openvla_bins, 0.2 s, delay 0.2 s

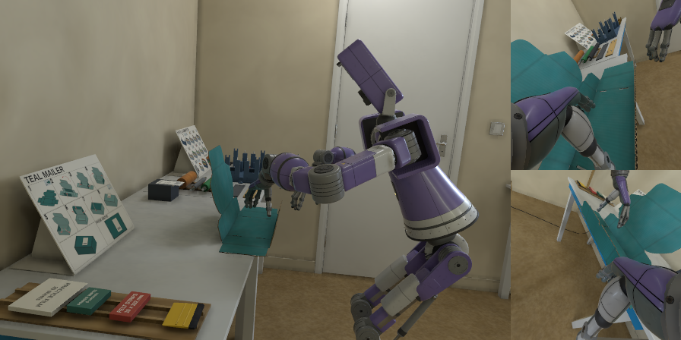R 226 151 1892, 0 97 23, -79 15 -60, 96, tips 15 -12 123, 21 106 124, 4 106 126, -13 107 121. L 20 146 1627, -4 98 22, 49 21 -85, 96, tips 15 12 123, 21 -106 124, 4 -106 125, -13 -107 122. Base. Camera 1314, 6 -98 -19

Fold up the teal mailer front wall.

128 128 130 128 129 128 255 128 128 128 128 128 128 128 128 128 128 128 128 136 126 128 133 100 121 255 128 128 128 128 128 128 128 128 128 128 128 128 128 128 128
